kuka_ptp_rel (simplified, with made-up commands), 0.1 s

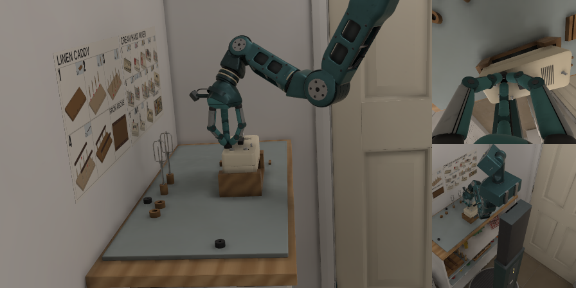R joints 33 24 93 39 -100 119, 484 -183 151, 0 -1 -100, -76 -65 0, 10, tips 0 -13 152, 12 7 153, -12 7 152. Torso joints 839. Base. Camera 311 1291 527, 13 -96 -25, -99 -12 -8

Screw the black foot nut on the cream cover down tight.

PTP_REL {A1 -1.76, A2 -1.50, A3 2.66, A4 -7.51, A5 4.67, A6 12.17}
